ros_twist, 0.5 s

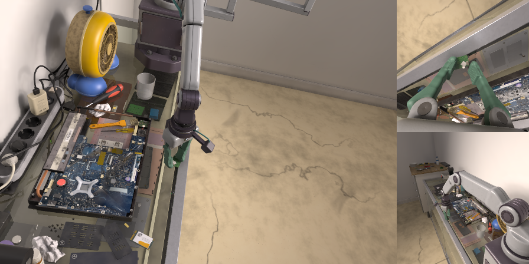R 527 102 19, 1 0 -100, 72 -70 1, 26. Camera 1096 66 708, -70 10 -70, -6 98 20

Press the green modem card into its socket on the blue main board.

twist: {linear: {x: -0.040, y: 0.004, z: 0.000}, angular: {x: -0.01, y: 0.00, z: -0.73}}
gripper: {position: 0.026}
